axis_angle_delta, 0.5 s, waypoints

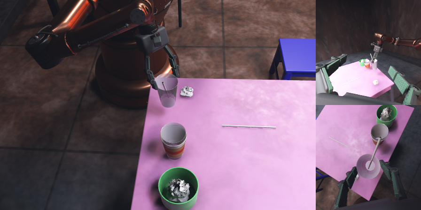R 656 -277 705, 37 -2 -93, -6 -100 -1, 81. L 539 127 900, 38 -92 -7, -86 -33 -39, 138. Camera 1327 -770 1543, -54 36 -76, 63 77 -8

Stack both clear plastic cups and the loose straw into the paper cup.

right position: 8.4 -5.5 6.4; rotation: -0.03 -0.02 -1.00 6.4; gripper: 7.9
left position: 0.0 0.0 0.0
